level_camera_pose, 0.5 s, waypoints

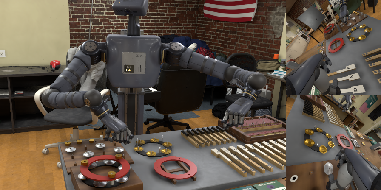R -88 536 1138, 1 100 3, 95 0 -30, 31, tips 16 16 107, 16 79 108, 6 44 74, -10 41 66, -21 39 59. L 383 452 1135, 0 100 0, 82 0 57, 31, tips 16 -15 107, 16 -79 108, 6 -44 74, -9 -40 66, -21 -39 59. Base. Camera 584, 1 27 96, 100 -3 0
R478634535501600503595500470031t500500500i500500500m500500500r500500500l500500500 L596613534500600500582500557031t500500500i500500500m500500500r500500500l500500500 B500500500

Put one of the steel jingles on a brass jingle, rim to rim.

R478643535501600504596500471033t499498502i499501502
